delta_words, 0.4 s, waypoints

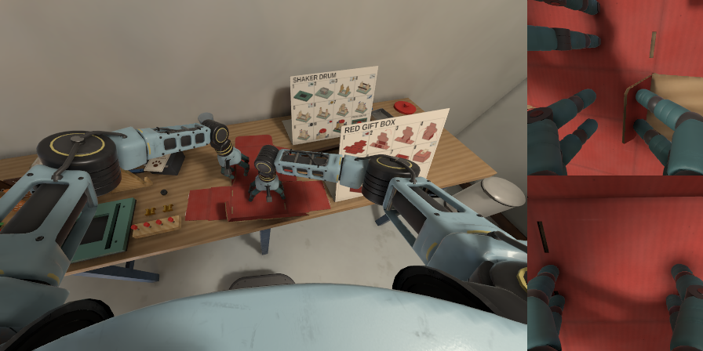R 12 634 336, 0 100 0, -100 0 -8, 112, tips 19 -66 131, 19 66 131, -19 66 131, -19 -66 131. L -102 590 417, 23 97 2, -97 23 -9, 40, tips 19 29 131, 19 -27 130, -19 -27 131, -19 29 131. Base. Head -5 56. Camera 649, 0 83 56, 100 0 0

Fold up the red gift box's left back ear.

R right 1 down 11 near 1 tipaway 0 close 11t500501500i500497501m500500500r500506503 L right 29 down 21 away 3 tipaway 0 close 2t500498500i500500500m500501500r500498500 B500500500
